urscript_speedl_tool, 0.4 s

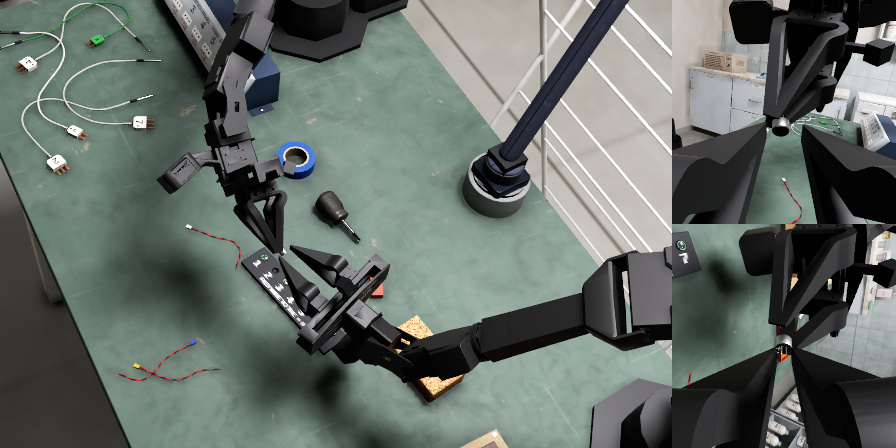R 28 1038 681, 36 53 -77, 29 -85 -44, 9. L 53 1052 669, -76 -5 65, 65 -8 76, 20. Camera 1227, 9 82 57, 99 -10 0

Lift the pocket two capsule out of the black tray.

speedl(in_tool([0.000, 0.000, 0.000, 0.00, 0.00, 0.00]), a=5) # right
rq_move(233) # right
speedl(in_tool([-0.002, -0.006, 0.005, 0.01, -0.01, 0.00]), a=5) # left
rq_move(179) # left
